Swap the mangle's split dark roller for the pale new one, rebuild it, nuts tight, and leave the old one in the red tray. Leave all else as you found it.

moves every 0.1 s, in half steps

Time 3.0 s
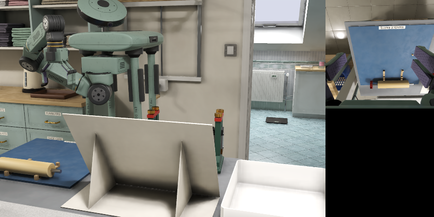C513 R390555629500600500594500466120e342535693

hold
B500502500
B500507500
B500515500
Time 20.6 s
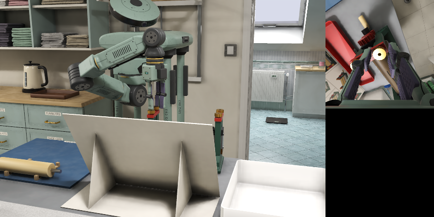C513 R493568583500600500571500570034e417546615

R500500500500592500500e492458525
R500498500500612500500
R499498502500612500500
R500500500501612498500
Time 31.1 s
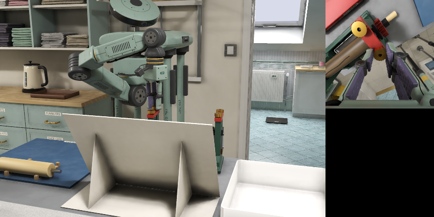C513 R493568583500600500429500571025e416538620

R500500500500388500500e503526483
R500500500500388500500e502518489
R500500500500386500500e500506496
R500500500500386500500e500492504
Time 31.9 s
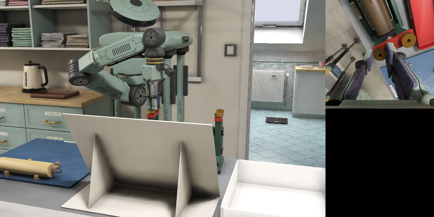C513 R493568583500600500441500419025e416541618

R500500500500390500500e500500500
R501500498500388500500e500506496
R501500498500388500500e501502498
R501500498500388500500e498494503
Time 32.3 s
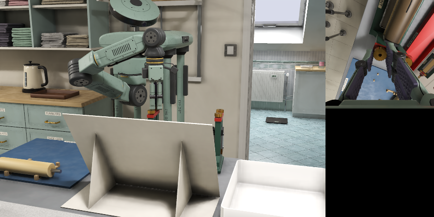C513 R492568583500600500523500403025e416542617

R501500498500388500500e500500500
R501500498500386500500e500500500
R501500498500384500500e501496503
R501500498500386500500e500502500
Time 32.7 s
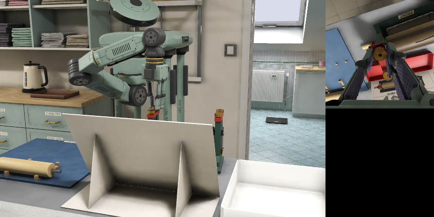C513 R492568583500600500583500444025e416541617

R503500499500386500500e500500500
R503500499500388500500e500506496
R503500499501388498500e500500500
R502500501501386498500
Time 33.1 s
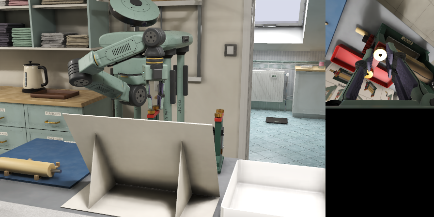C513 R492568583500600500593500537025e417542617

R502500501500412500500
R502500501500460500500
hold
hold
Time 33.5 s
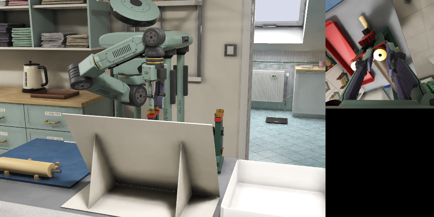C513 R492568583500600500571500571025e417545615

R502500501500500500510
R502500501500500500509
hold
hold
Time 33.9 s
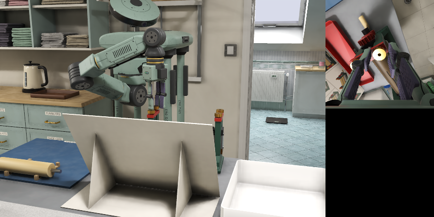C513 R493568583500600500570500571034e418545615

R500500500500510500500
R500500500500548500500
R500500500500590500500e491460527
R500498500500608500500
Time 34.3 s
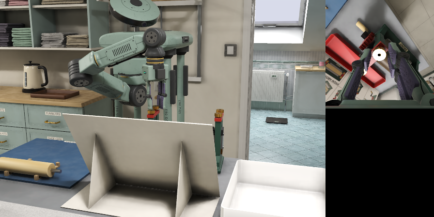C513 R493568583500600500591500541034e417541618

R500498500500612500500
R500500500498612499500e495466525
R498500499498612499500e495482516
R500500500501612498500e499500502
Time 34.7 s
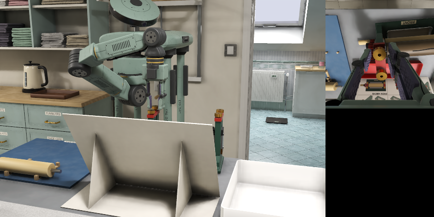C513 R493568583500600500591500458034e416533623

R500500500501612498500e499498502
R500500500500612500500e500494504
R499500502500614500500e498502499
R500500500500612500500e499504497
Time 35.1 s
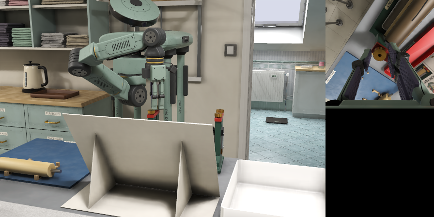C513 R493568583500600500526500404034e416533623

R500500500500612500500e499498502
R500500500500612500500e500502500
R500500500500612500500e499504497
R500500500500614500500e500500500
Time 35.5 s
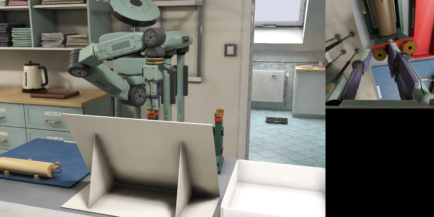C513 R493568583500600500444500417034e416533623

R500500500500614500500e500500500
R500500500500612500500e499504497
R500500500500612500500e501500498
R500500500500614500500e500500500
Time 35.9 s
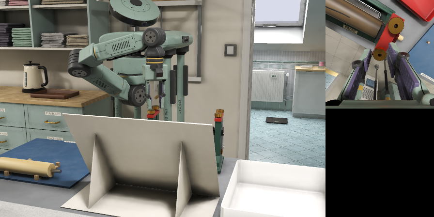C513 R493568583500600500401500489034e416533623

R500500500500614500500e501498503
R500500500500610500500e500494504
R500500500500614500500e499496502
R500500500500614500500e499504497
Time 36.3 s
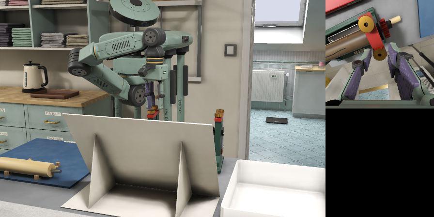C513 R493568583500600500427500568034e416533623

R500500500500606500489e501498503
R500500500500564500500
R500498500500520500500
hold
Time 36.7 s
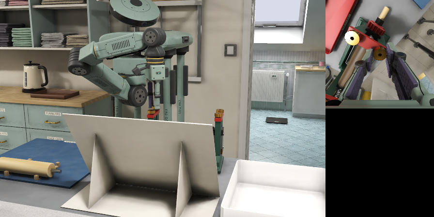C513 R493568583500600500469500595025e416532624

R500500500500492500500
R500500500500452500500
R500500500500410500497
R500500500500392500500e502550466
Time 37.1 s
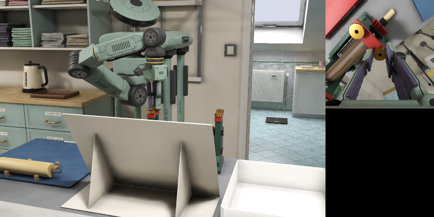C513 R493568583500600500438500578025e416536621

R500500500500388500500
R500500500500386500500e504520486
R500500500500384500500e499498502
R500500500500388500500e501502498
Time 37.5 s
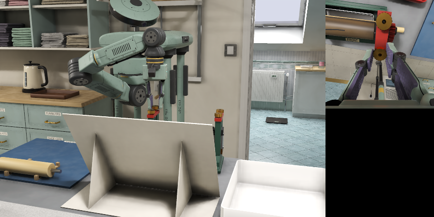C513 R493568583500600500400500503025e416541617

R500500500500390500500e500500500
R500500500500388500500e501496503
R500500500500388500500e500500500
R501500498500388500500e500500500
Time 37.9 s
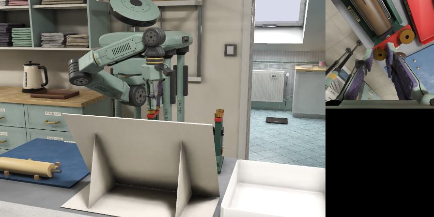C513 R493568583500600500431500427025e416541617

R501500498500384500500e500500500
R501500498500388500500e500500500
R501500498500388500500e499498502
R501500498498386499500e499506497
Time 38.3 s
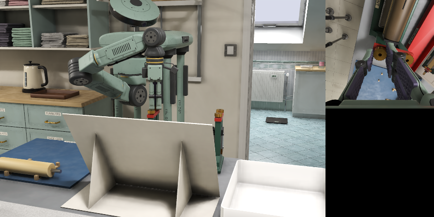C513 R492568583500600500513500401025e417541617

R501500498500390500500e500500500
R501498498500388500500e499496502
R503498499500386500500e500500500
R503498499501384498500e500500500
